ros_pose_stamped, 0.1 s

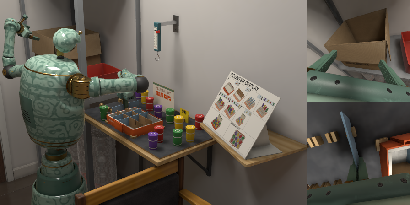R 452 -55 35, 0 0 -100, 1 -100 0, 2. L 185 632 423, 82 41 -41, 16 -83 -53, 110. Base. Camera -896 -2140 1033, 56 75 -36, 80 -60 -1
right_pose: {position: {x: 0.4522, y: -0.0551, z: 0.0354}, orientation: {x: 1.000, y: 0.005, z: -0.001, w: 0.001}}
right_gripper: {position: 0.0023}
left_pose: {position: {x: 0.1847, y: 0.6315, z: 0.4229}, orientation: {x: -0.836, y: 0.062, z: -0.467, w: 0.281}}
left_gripper: {position: 0.1100}
base: {forward: 0.0000, left: 0.0000, turn_left: 0.000}

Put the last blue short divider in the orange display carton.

right_pose: {position: {x: 0.4521, y: -0.0557, z: 0.0367}, orientation: {x: 1.000, y: 0.005, z: -0.001, w: 0.000}}
right_gripper: {position: 0.0000}
left_pose: {position: {x: 0.1847, y: 0.6311, z: 0.4231}, orientation: {x: -0.836, y: 0.062, z: -0.467, w: 0.281}}
base: {forward: 0.0002, left: -0.0003, turn_left: 0.000}
